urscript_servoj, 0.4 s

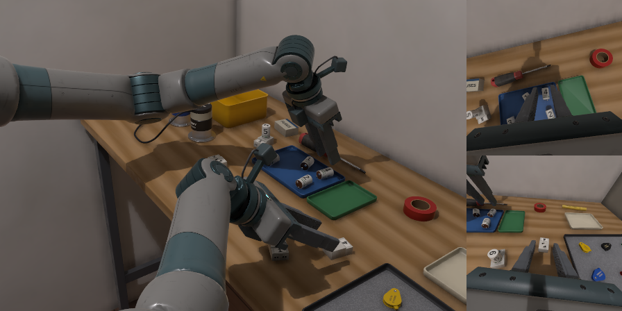R joints 76 -8 -93 84 -157 68 77, 685 293 854, 72 39 -57, 47 -88 -1, 46. L joints 54 52 -33 85 -136 96 45, 718 568 864, 35 24 -90, 55 -83 0, 33. Torso joints 612. Camera 584 -402 1392, -7 87 -49, 100 8 1
servoj([1.3279, -0.1423, -1.6159, 1.4610, -2.7341, 1.1822, 1.3383]) # right
rq_move(164) # right
servoj([0.9365, 0.9019, -0.5690, 1.4775, -2.3685, 1.6722, 0.7861]) # left
rq_move(189) # left
set_torso([0.612])

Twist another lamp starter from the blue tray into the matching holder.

servoj([1.3044, -0.1600, -1.6337, 1.4011, -2.7591, 1.1436, 1.3307]) # right
servoj([0.9142, 0.8944, -0.5746, 1.4370, -2.3716, 1.6162, 0.7592]) # left
